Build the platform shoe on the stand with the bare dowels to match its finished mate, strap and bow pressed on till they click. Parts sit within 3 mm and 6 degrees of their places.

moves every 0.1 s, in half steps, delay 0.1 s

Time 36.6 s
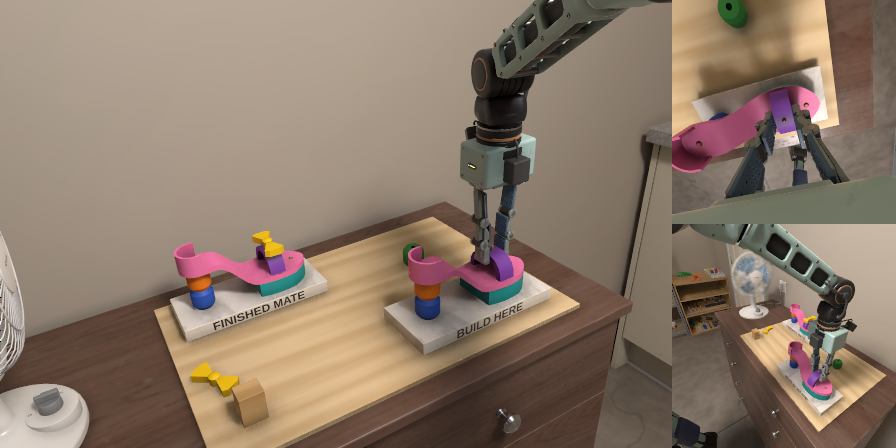C527 R554612441500600501588499547027e569503364

hold
hold
hold
hold
hold
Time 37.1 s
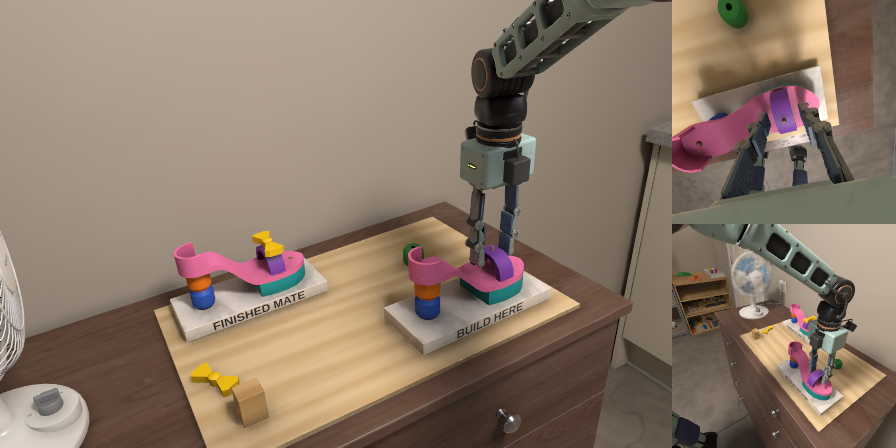C527 R554612441500600501588499547048e569503364

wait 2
R496474499
R491446497500500500494
R472424490500498500500
R451422483498496499500
R427440474498492499500
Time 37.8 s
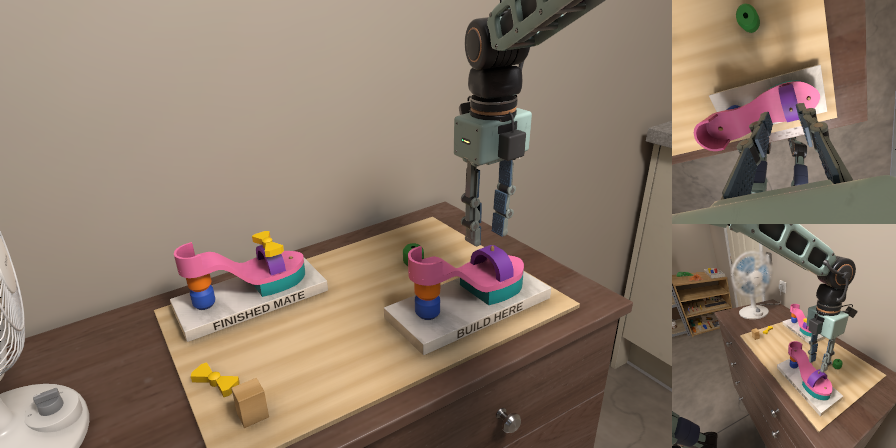C527 R549600440500600501588499548042e568499360

R408466465500490500500
R398488464500488500500
R396502463500488500500
R398510464500488500500
R399510462497486501500
